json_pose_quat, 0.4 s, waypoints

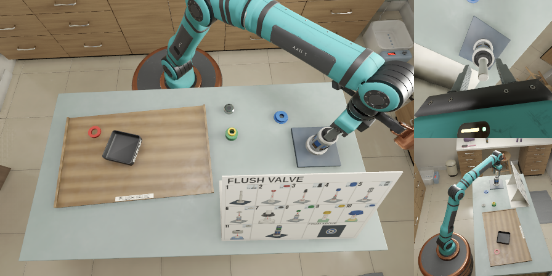R 869 96 1041, 0 0 -100, -11 99 0, 56. Base. Camera 868 -363 1688, -31 20 -93, 60 80 -3
{"arm": {"position": [0.869, 0.096, 1.041], "rotation": [0.000, -0.053, 0.999, -0.001], "gripper": 0.056}, "base": [0.000, 0.000, 0.000]}

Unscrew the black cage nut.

{"arm": {"position": [0.869, 0.096, 1.015]}}
